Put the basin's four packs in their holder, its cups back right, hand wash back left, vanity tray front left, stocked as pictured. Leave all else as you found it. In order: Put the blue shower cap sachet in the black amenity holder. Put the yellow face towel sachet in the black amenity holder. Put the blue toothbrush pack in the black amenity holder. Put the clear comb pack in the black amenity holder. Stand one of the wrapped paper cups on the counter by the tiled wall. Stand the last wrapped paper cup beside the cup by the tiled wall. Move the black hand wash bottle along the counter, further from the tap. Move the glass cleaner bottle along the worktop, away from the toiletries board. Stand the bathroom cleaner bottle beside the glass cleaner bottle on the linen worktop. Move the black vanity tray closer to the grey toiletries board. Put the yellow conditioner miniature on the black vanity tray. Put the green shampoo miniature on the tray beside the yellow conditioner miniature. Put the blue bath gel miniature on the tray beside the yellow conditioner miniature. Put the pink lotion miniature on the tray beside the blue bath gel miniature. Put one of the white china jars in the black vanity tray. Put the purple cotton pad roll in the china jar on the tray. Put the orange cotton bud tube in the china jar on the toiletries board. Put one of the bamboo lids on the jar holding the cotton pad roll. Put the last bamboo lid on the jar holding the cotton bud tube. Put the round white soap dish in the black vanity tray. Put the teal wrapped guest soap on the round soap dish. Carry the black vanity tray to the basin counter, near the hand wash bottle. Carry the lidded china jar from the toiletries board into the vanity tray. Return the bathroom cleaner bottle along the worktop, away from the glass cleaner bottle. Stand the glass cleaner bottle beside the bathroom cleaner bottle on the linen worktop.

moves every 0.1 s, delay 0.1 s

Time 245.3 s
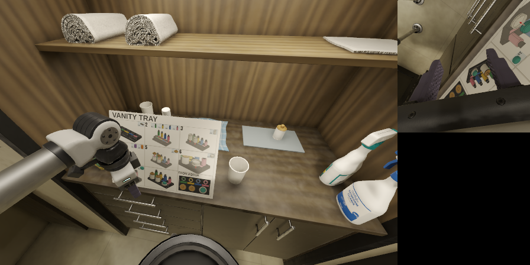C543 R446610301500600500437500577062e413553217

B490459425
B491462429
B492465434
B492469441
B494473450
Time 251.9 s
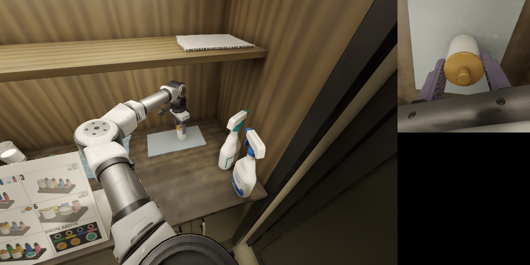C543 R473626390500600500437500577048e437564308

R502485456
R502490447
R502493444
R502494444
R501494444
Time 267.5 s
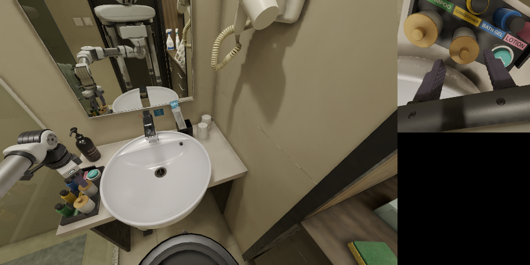C543 R381629321500600501413499550055e406571234

R528453502505494498500
R536458503507491497500
R541462505508489497515
R543463505509489497500
R544464505509489497500
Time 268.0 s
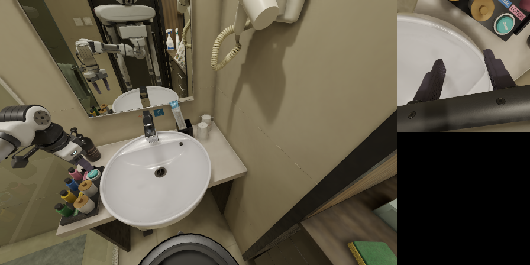C543 R401608323502599515406497534063e409562226

R544464504508489497500e505489488
R544464505508489497500
R544464505508490497500
R544463504508490497500
R544463504508490497500
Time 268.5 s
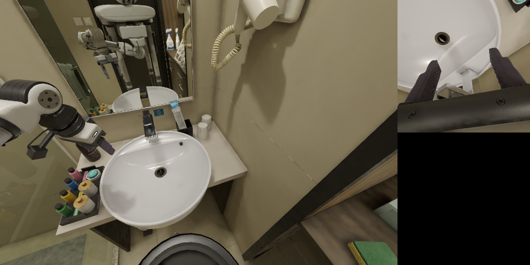C543 R424588325501595530401497515070e412554221

R544464505508490497500
R543464505509490497500
R537468504508491497500e502492505
R529475503506493498500e498499508
R518486502503495498500e498500507
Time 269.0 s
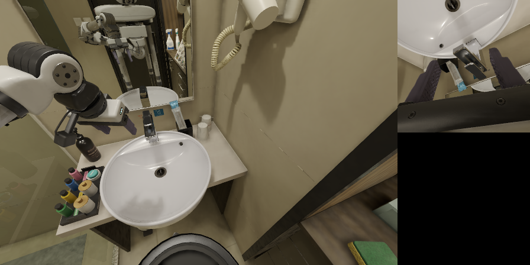C543 R443572327499591542400499498070e414547222

R508494501501498499500
hold
hold
hold
B498499497
B492498490
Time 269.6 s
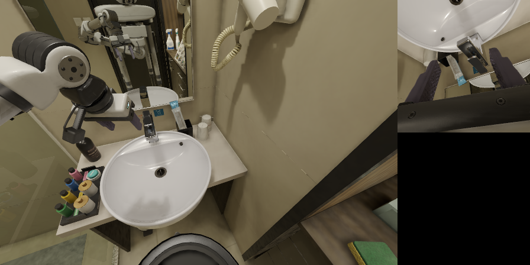C543 R444572328499591542400500498070e415547223

B484496478
B475494466
B467492455
B459490446
B453489437
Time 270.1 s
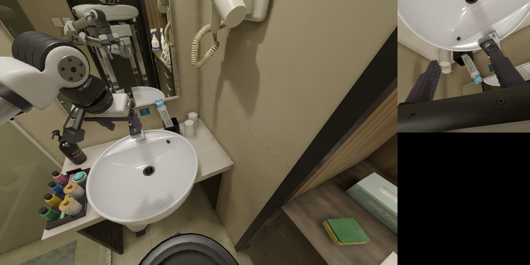C543 R444572327499591542400500498070e414547223

B449489431
B445489426
B443488423
B442488422
B443488423
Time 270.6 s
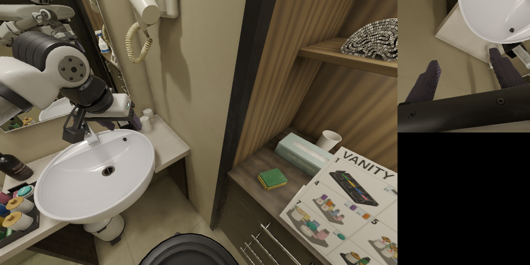C543 R444572328499591542400500498070e414547223

B445489425
B449489430
B453490436
B459491444
B466492454
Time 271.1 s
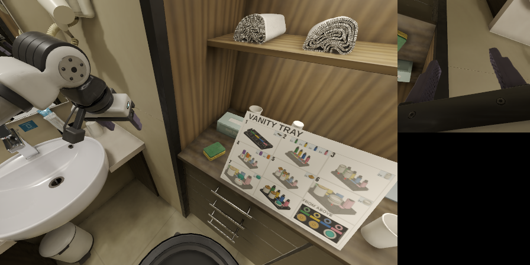C543 R444572328499591542400500498070e414547223

B474493465
B482495475
B491498487
B497498494
B497495492
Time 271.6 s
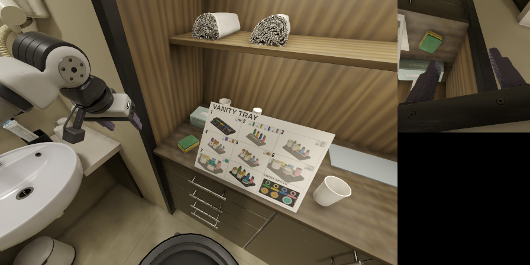C543 R444572328499591542400500498070e414547223

B494489484
B489483474
B485477466
B482473458
B480469452
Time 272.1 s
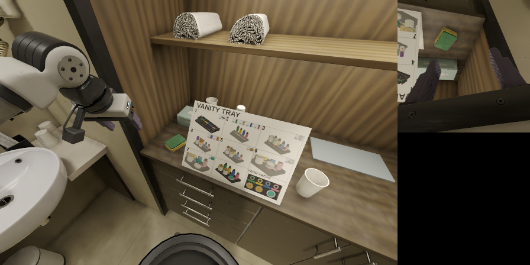C543 R444572328499591542400500498070e417547224

B477466446
B474462442
B473460438
B472459435
B471459433
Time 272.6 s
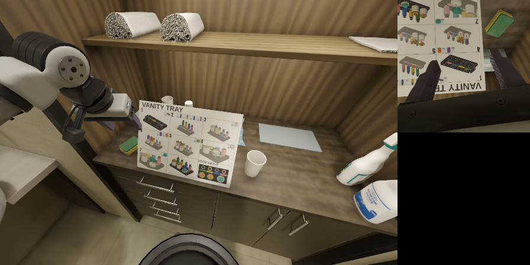C543 R444572328499591542400500498070e418547224

B471458434
B472459435
B473460437
B474462440
B476465444
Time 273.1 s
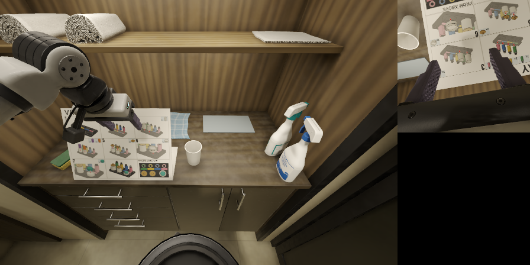C543 R444572328499591542400500498070e414547223

B479468450
B482472456
B485476463
B488482471
B491487480
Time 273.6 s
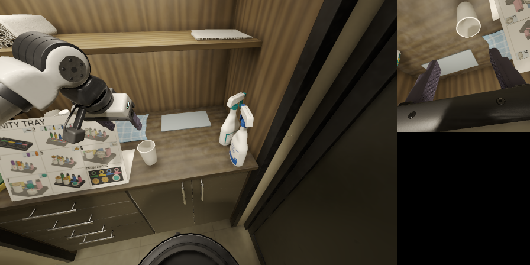C543 R444572328499591542400500498070e414547223

B495492488
hold
hold
hold
hold
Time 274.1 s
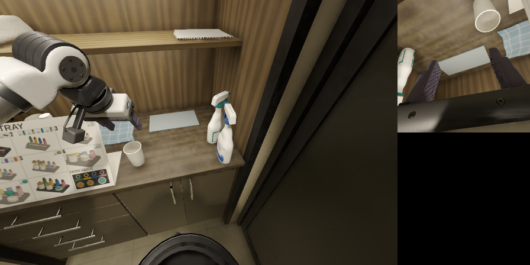C543 R444572327499591542400500498070e414547223

hold
hold
hold
R514500502502500500500
R531500504504501500500
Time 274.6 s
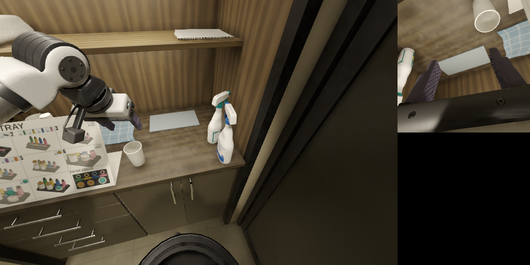C543 R446572328499590543400500498070e415547223

R546500506506501500500e498498516
R554499507507501500500e496499525
R557499507508501500500e498495529
R558500507508501500500e499495536
R559501507508501499500e499498546
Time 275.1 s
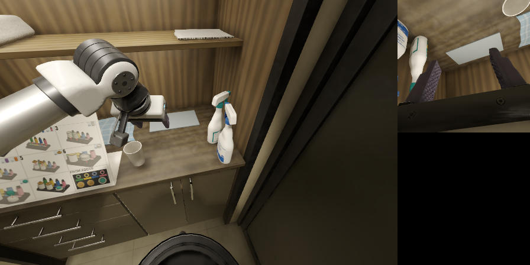C543 R473572332499584554400499499070e414544236

R559502508508502499500e500503558
R558503509509502499500e506501562
R557505510509501500500e513499566
R557506511510501500500e520502572
R557508512510501499500e528507578
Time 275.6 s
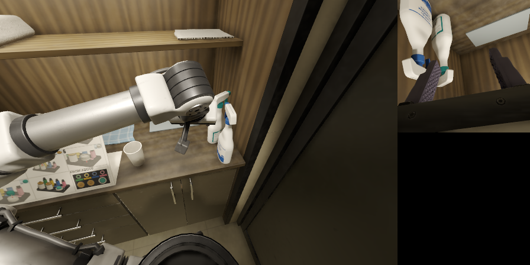C543 R500573336500575566400499501070e418544270

R555511512510500499500e535508576
R553511512510500499500e541505567
R544510510509500500500e538504552
R531507508507500500500e529501533
R516504504
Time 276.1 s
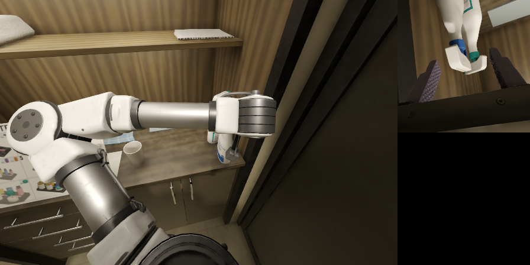C543 R527578343500562578400500501070e437546300

hold
hold
hold
R499505509
R498509518500499500500
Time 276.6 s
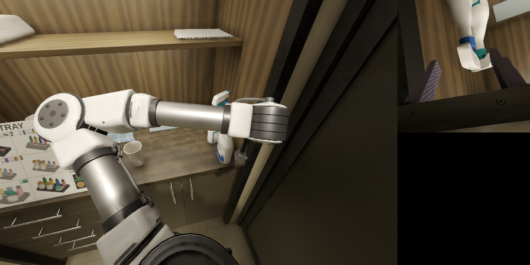C543 R528579345500562579400500501070e438546302

R497512524500498500500
R497513524500498500500
R498513522
R498513519
R499513518
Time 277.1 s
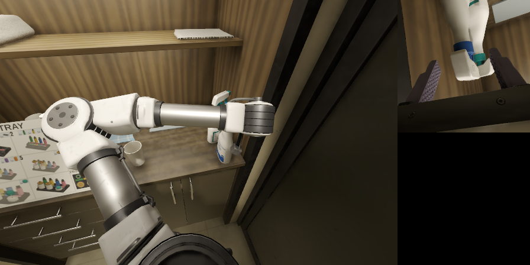C543 R527586356499562579400500498070e438550304

R500513517
R500512515
R500510513
R500506508
hold
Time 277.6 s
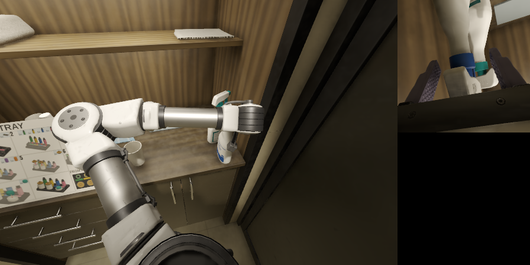C543 R527591363499562579400500498070e438553306

hold
R500500499500500500460
R500500500500500500460
R500500500500500500460
hold
R500500500500500500465
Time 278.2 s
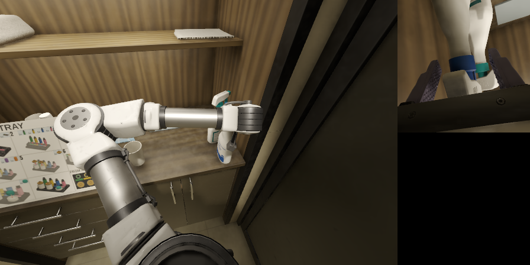C543 R527591364499562579400500498046e438554306

hold
hold
hold
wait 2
R496493500500498500500
R491487499500496500500
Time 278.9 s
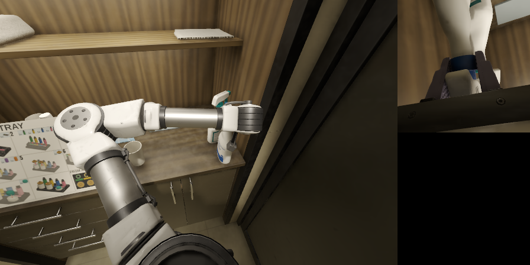C543 R526590363497562578400500496033e438553305

R480485499501491499500
R469487497502485499500
R460491498501482500500
R457493499500481500500
R456495502500481500500
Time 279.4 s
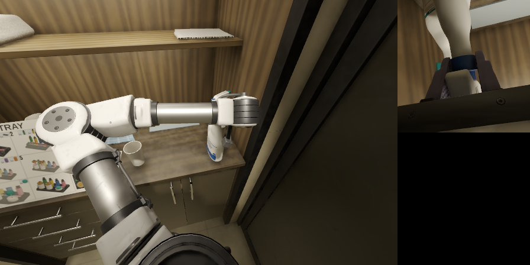C543 R510586363478562575404500472033e434550300

R458495505501481500500
R459497508501481500500
R460498509501481500500
R459498511500481500500
R458498512500481500500
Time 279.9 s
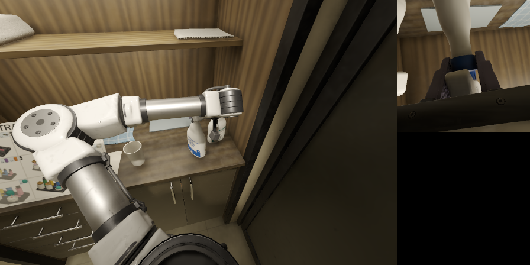C543 R485586368452562562421500438033e431549296

R456498512500481500500
R456498512501481500500
R457498512501481500500
R459498511500481500500
R462498510500481500500
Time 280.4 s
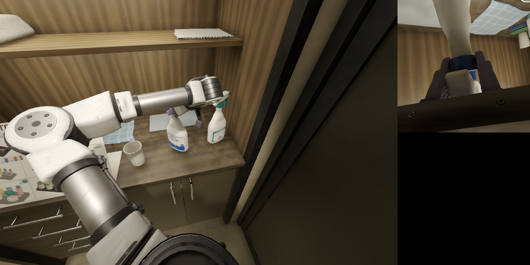C543 R462586374433562541447500415033e430549295

R464498509500482500500
R461499510501484500500
R457499511500485500500
R455499511500485501500
R458500509500484501500
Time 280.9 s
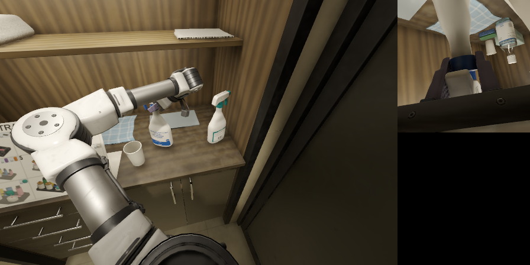C543 R443587379425562522472500404033e431550296

R467501507501486500500
R477502505501489500500
R484504504500494500500
R489507503
R494505501
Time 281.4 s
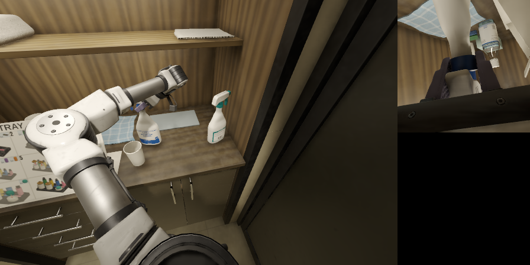C543 R429590381422562509489500401033e431553298

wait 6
R501497499
hold
hold
hold
R500499500
R500501500
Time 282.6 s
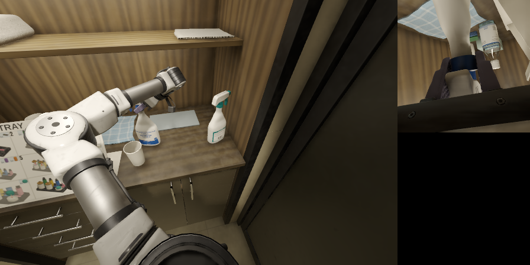C543 R429590381422562509488500401033e431553298

R501502499
R501503499
R501503499
R500498500500500500500
hold
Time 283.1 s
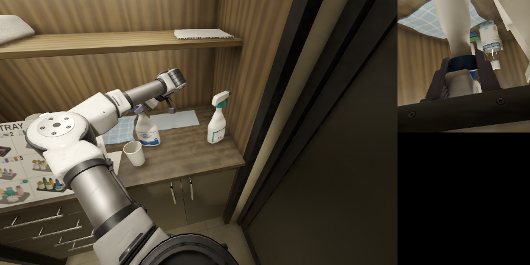C543 R430592382422561509488500401033e431554298

hold
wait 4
R500499499
hold
hold
hold
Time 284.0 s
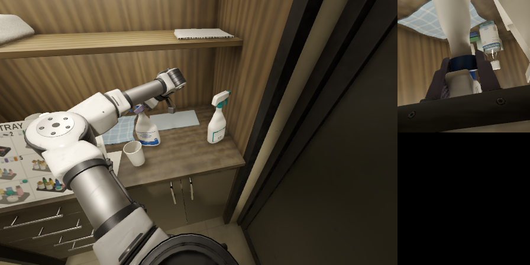C543 R429591381422562509488500401033e431554298

R500500500500500500538
hold
hold
hold
hold
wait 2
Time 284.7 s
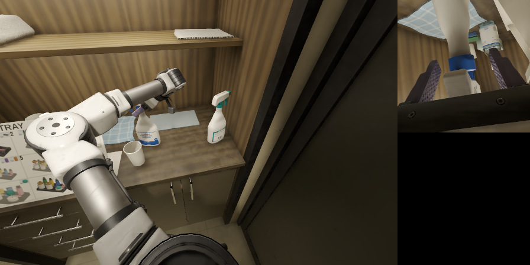C543 R429591381422562509488500401071e431554298

hold
R505496498
R515489496
R526481494e511482503
R532475493e516474503
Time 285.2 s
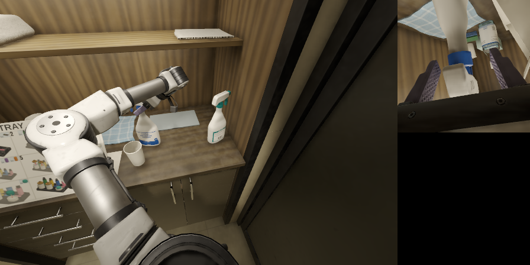C543 R435587380422562510488500401071e433551299

R533475491500502500500e514477502
R533480491499506499500e509485500
R529487492498512499500
R525493494498518498500
R522496494498523498500
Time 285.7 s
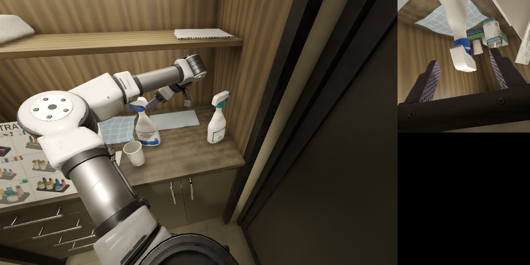C543 R451578376425563521472499404071e435542296

R523498494498525497500e484501482
R524498493497525497500e483508485
R525499493497524497500e483510486
R525498494498524497500
R525498494498525497500
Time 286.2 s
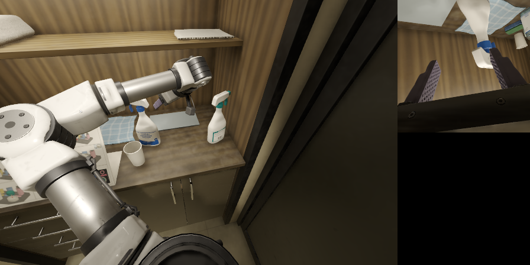C543 R465577373447568550430498429071e427545288

R525499495497525497500
R525500497497524497500
R526499498498524498500
R527499498498525498500
R527499500498525498500
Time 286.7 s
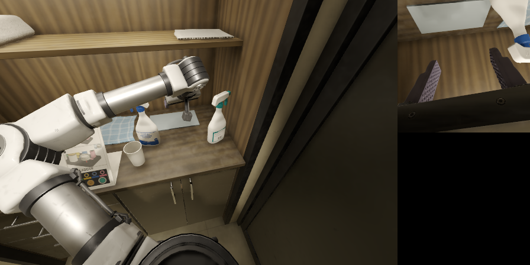C543 R479577371477573565406499467071e421551283

R528500502499525499500
R528500503500525500500
R529500503500525500500
R529500504500525499500e499511503
R529500506500525499500
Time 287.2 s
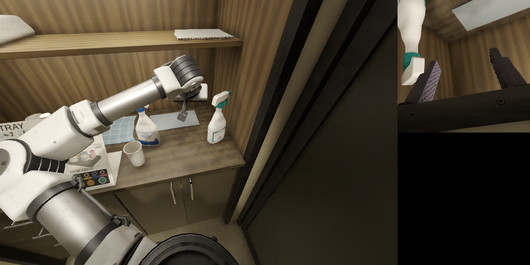C543 R494577373508573568401500512071e419558283

R528500507500524500500
R529501507500525500500
R529501507500525500500
R528501507500525500500
R525501506500522500500
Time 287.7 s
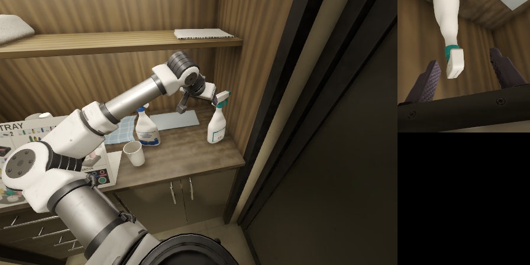C543 R507577377534573559414500551071e421566291

R519501504500517500500
R512500502500510500500
hold
R501500500500501500500
hold
